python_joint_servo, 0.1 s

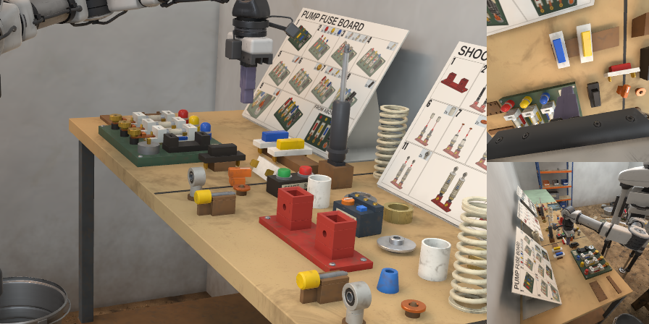R joints -10 97 80 97 82 98 127, 647 -327 892, 1 0 -100, -57 -82 0, 0. Torso joints 528. Base. Camera -728 -1085 1208, 84 46 -28, 50 -87 6
arm.servo_j([-0.174, 1.692, 1.405, 1.686, 1.436, 1.716, 2.213])
arm.gripper.move(0.000)
torso.move(0.528)
base.move(0.000, 0.000, 0.000)

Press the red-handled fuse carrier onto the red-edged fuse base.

arm.servo_j([-0.131, 1.695, 1.408, 1.693, 1.432, 1.711, 2.177])
arm.gripper.move(0.040)
